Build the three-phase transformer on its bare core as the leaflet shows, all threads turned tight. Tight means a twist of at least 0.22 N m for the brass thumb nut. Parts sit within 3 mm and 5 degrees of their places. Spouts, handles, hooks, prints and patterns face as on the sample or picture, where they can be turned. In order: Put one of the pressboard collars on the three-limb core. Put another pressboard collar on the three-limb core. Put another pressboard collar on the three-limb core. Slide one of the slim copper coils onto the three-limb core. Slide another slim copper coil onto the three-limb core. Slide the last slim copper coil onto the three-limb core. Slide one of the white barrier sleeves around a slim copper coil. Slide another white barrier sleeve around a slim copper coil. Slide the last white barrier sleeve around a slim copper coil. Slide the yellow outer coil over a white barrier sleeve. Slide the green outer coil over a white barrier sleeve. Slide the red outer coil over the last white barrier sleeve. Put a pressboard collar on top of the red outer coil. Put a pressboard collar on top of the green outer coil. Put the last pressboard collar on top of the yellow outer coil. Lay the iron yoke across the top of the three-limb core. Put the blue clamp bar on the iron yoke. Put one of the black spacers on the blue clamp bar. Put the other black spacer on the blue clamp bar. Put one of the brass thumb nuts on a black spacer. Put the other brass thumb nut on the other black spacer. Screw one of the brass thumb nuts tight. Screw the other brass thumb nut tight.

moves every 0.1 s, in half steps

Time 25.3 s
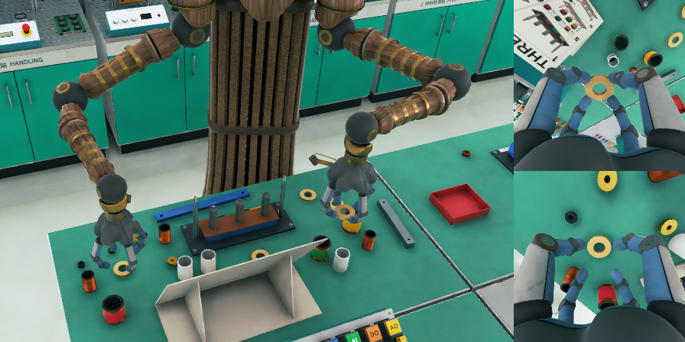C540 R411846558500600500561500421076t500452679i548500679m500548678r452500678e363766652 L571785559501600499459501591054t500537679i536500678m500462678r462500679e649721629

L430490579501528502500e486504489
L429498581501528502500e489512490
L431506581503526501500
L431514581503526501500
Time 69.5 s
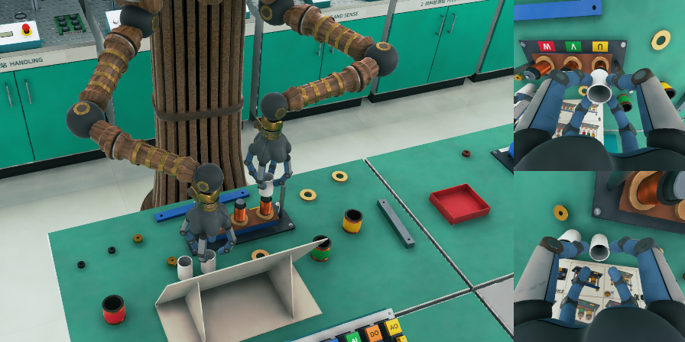C540 R477837563500600500598500478060t500460679i539500679m500540679r460500679e384756611 L521812616500600500538500592041t500531678i531500678m500470678r470500678e606731675

L503514501
L503528501
L503530501
L501524502
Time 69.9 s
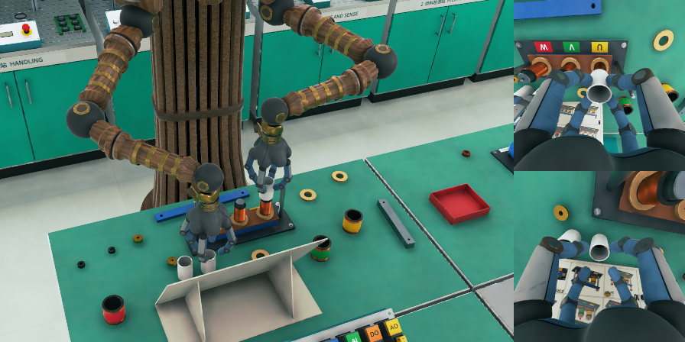C540 R477837563500600500598500478060t500460679i539500679m500540679r460500679e384756611 L521817615500600500538500592041t500530677i531500678m500470678r470500678e606733675

L499518503
L499514503
L501508502
R499498503
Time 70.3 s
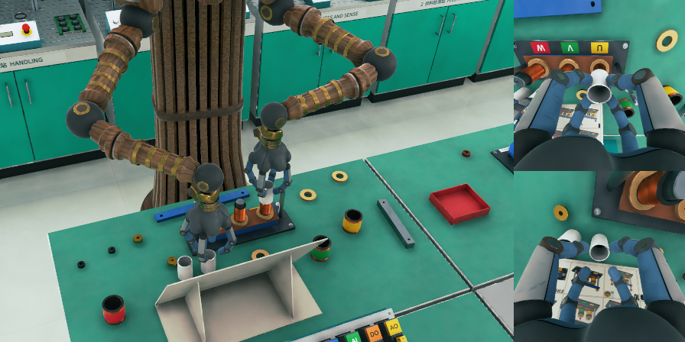C540 R477837563500600500598500478060t500460679i539500679m500540679r460500679e384756611 L521820615500600500538500592041t500530677i531500678m500470678r470500678e606735675

hold
hold
R499514503 L499516503
R499530503 L499536503
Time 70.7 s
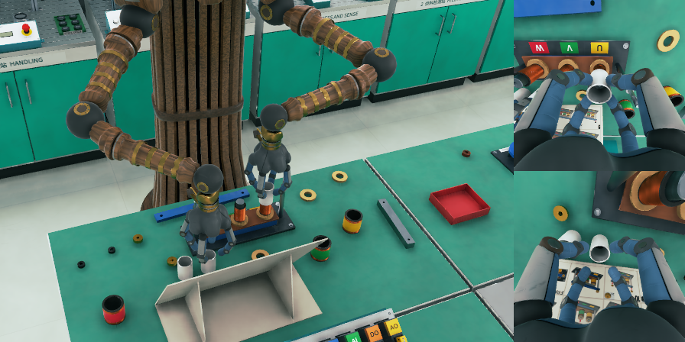C540 R477838563500600500598500478060t500460679i539500679m500540679r460500679e384756611 L521822615500600500538500592041t500530677i531500678m500470678r470500678e606736675

R501540502 L499546503
R501538502t500504500i497500500m500497500r504500500 L500544500e495532498
R499530503t500509500i491500500m500491500r509500500e511514500 L501540502e495534498
R499522503t500504499i498500499m500498499r502500499 L499532503t500494498i490500496m500508497r509501497
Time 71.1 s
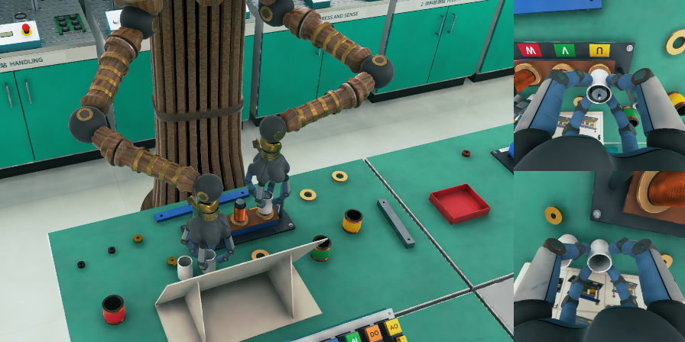C540 R477847563500600500598500478049t500466679i535500679m500535679r465500679e385761612 L521833615500600500538500592041t500530677i531500678m500470678r470500678e605742675

R501510502t500505498i493500497m500493497r507500497 L499518503t500498499i497500499m500503499r503500499
R499504503t500503500i497500500m500497500r503500500 L501508502t500501500i501500500m500499500r499500500
R499500503t500504501 Lt500501500i501500500m500499500
Rt500498500i501500501m500498501r502500501 Lt500502500i502500500m500498500r498500500
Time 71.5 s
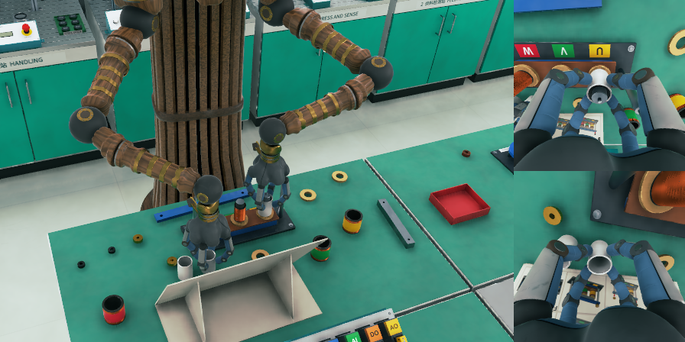C540 R477848563500600500598500478043t500469679i532500679m500532679r468500679e385761612 L521834615500600500538500592044t500532678i532500678m500468678r469500678e605744675

Rt500501499i498500499m500498499r502500499 L499500503t500502500i502500500m500498500r498500500
Rt500506498i492500497m500493497r507500497 Lt500506500i506500500m500494500r493500500
Rt500510496i487500494m500488494r512500494 Li506500500m500494500r493500500
Rt500510496i486500494m500487494r513501494 Lt500504501m500495501
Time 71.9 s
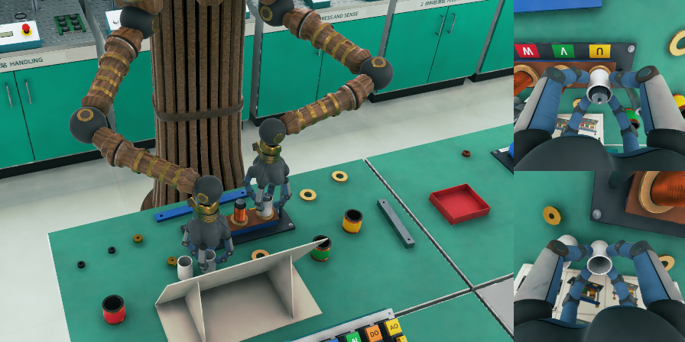C540 R477848563500600500598500478041t500470678i530500678m500530678r470500678e385761612 L521835615500600500538500592056t500538678i538500678m500463678r462500678e605744675

R499494503 L501492502t500502501i503500501m500497501
R500476504 L501474502t500502501r498500501
R503456507500502500500 L499452503
R508434514500504500500e503472492 L499428503500498500500m500499500
